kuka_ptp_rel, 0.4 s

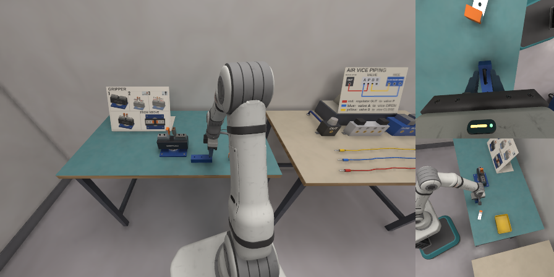R joints 8 26 112 7 41 -87, 545 -52 67, 2 7 -100, -96 28 0, 26. Torso joints 490. Base. Head -17 41. Camera 4 126 669, 72 -21 -66, -29 -96 0

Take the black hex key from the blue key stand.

PTP_REL {A1 0.02, A2 0.07, A3 -0.03, A4 -0.01, A5 0.00, A6 -0.05}
GRIP(0.3)
